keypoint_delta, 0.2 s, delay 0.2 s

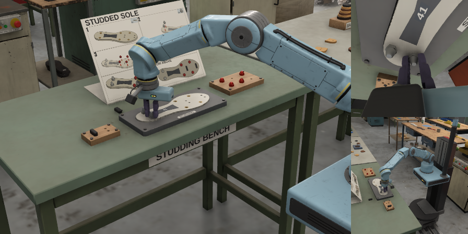R -100 689 1393, 0 100 0, 96 0 -29, 15. Base. Camera 1608, -1 45 89, 100 3 0

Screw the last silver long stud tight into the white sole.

R505500505525500508473500492 B500500500
